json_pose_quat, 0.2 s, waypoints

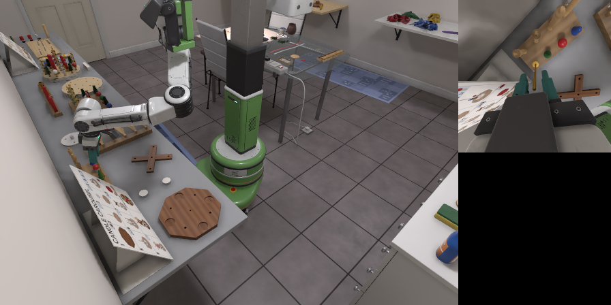R 810 109 960, 18 -11 -98, -49 -87 1, 30. Base. Camera 906 1107 1718, -48 -58 -66, -78 63 1
{"arm": {"position": [0.810, 0.109, 0.960], "rotation": [0.029, 0.962, -0.253, 0.099], "gripper": 0.030}, "base": [0.000, 0.000, 0.000]}

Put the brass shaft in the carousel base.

{"arm": {"position": [0.813, 0.108, 0.947], "rotation": [0.028, 0.962, -0.253, 0.096], "gripper": 0.000}}
